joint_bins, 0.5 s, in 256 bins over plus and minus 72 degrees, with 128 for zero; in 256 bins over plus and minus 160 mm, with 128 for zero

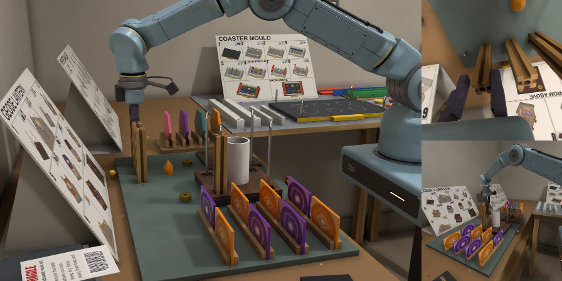R joints 9 56 -14 61 -9 76 -44, 699 -178 124, 0 0 -100, 0 100 0, 34. Torso joints 530. Base. Camera 806 905 406, -25 -92 -29, -97 26 0

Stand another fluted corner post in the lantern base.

128 128 128 128 128 128 128 4 128 128 128 128
